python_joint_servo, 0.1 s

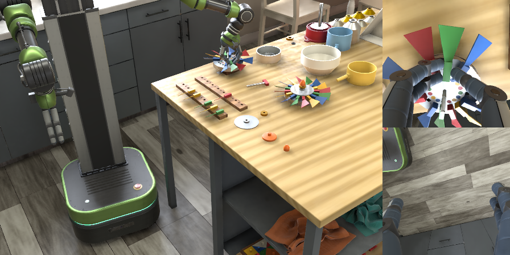R joints -4 55 20 3 -115 5, 659 -171 1046, 0 0 -100, 100 0 0, 126, tips 0 -75 146, 12 74 147, -12 74 147. L joints 77 29 40 0 -106 3, 176 668 879, -3 5 -100, -17 -98 -5, 10, tips 0 15 145, 12 -12 147, -12 -12 146. Torso joints 837. Base. Camera 1911 -129 1810, -78 26 -56, 35 93 -6
right.servo_j([-0.074, 0.958, 0.353, 0.053, -2.008, 0.079])
right.gripper.move(0.126)
right.move_thumb(0.000, -0.075, 0.146)
right.move_index(0.012, 0.074, 0.147)
right.move_middle(-0.012, 0.074, 0.147)
left.servo_j([1.353, 0.500, 0.691, 0.000, -1.842, 0.056])
left.gripper.move(0.010)
left.move_thumb(0.000, 0.015, 0.145)
left.move_index(0.012, -0.012, 0.147)
left.move_middle(-0.012, -0.012, 0.146)
torso.move(0.837)
base.move(0.000, 0.000, 0.000)

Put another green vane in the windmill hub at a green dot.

right.servo_j([-0.074, 0.958, 0.354, 0.053, -2.009, 0.079])
left.servo_j([1.353, 0.491, 0.713, 0.000, -1.855, 0.055])
left.gripper.move(0.016)
left.move_thumb(0.000, 0.019, 0.145)
left.move_index(0.012, -0.015, 0.147)
left.move_middle(-0.012, -0.016, 0.146)
